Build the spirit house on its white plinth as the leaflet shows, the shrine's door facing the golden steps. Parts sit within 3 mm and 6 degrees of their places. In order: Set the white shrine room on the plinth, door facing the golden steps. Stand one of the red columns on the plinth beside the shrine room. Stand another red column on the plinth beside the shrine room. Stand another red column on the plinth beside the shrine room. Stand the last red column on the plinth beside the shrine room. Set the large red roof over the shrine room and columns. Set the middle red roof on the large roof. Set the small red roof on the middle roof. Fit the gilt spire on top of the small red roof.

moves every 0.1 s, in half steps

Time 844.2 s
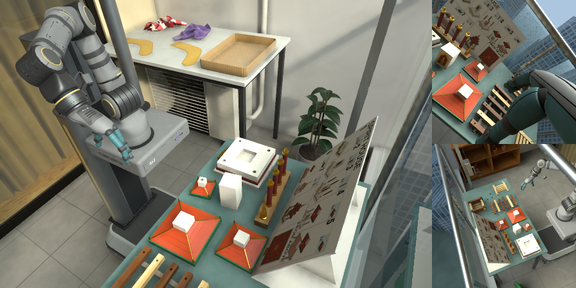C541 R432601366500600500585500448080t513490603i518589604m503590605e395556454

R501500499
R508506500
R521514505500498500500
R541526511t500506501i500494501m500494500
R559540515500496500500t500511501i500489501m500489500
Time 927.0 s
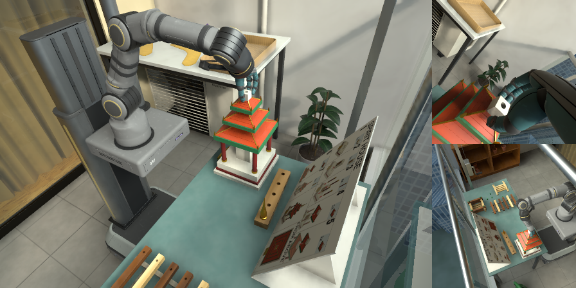C541 R512604422501600504552496586032t513517604i518562605m503562605e436561439

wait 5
R499498501
hold
hold
hold
R500484497
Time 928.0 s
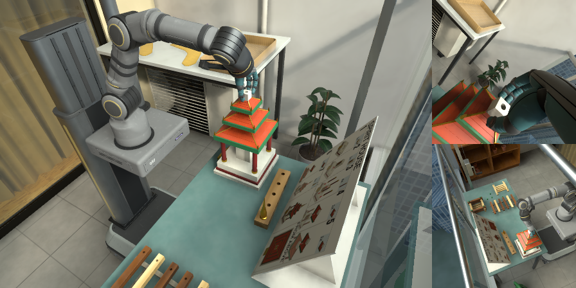C541 R512604422501600504552496586033t513517604i518562605m503562605e436561439

R500466497
R499444496
R499430493500502500500
R502432482500506500500
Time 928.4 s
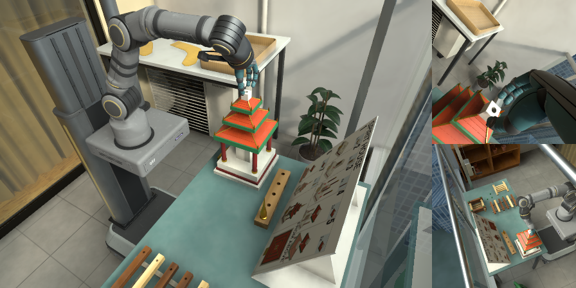C541 R512597422501600503552496585033t513517604i518562605m503562605e436561439

R503444469500512500500t500501500
R506468449500520500500t500505500i500497500m500498500
R510488429500528500500t500501500i500499500
R511514411500534500500t500504500i500498500
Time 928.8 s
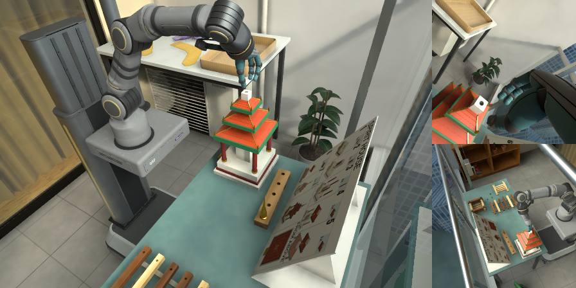C541 R513590415501600503560497580028t513519604i518560605m503561605e438563436

R513532396499540501500t500499500i500501500
R513550387499544501500
R513564384499546501500i500501500
R513574384497546500500
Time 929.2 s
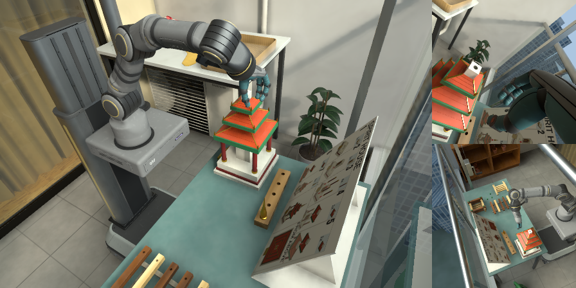C541 R515597398501600503576497565029t513519604i518561605m503560605e441566430

R515582386497544500500
R513590390497544500500
R513596396499542501500
R511600403499540501500e529538469
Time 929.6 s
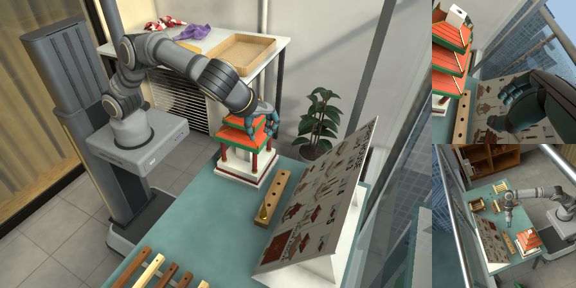C541 R518611381501600501589498545029t513518604i518561605m503560605e444570425

R511606408499536501500e529540469
R511612422499530501500
R508616436499524501500
R505612459499516501500
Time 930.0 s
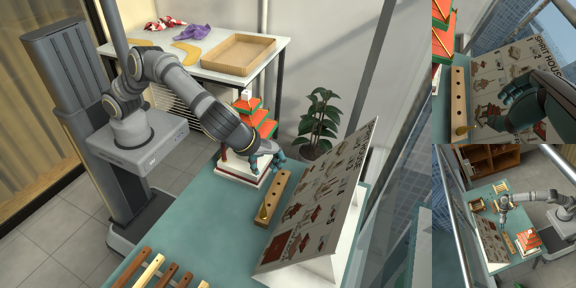C541 R519628368500600501596499528029t513518604i518561605m503560605e449577420

R502602476497510500500
R500580489
R499560496
R500536500
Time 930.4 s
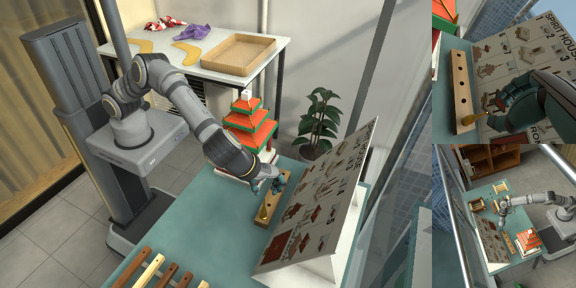C541 R520642365500600500597500524029t513518604i518561605m503560605e450580418

hold
hold
R500502500
hold
hold
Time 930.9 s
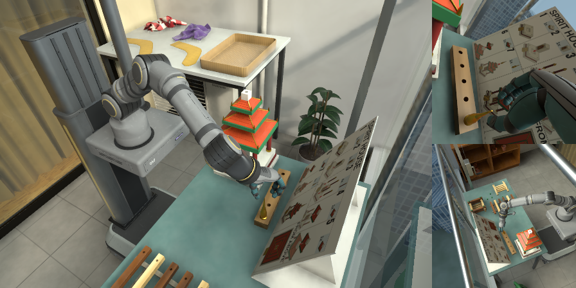C541 R520645365500600500597500524029t513518604i518561605m503560605e451580418

R497514500
R497532500
R497558500
R499576499t500502500i500497500m500497500
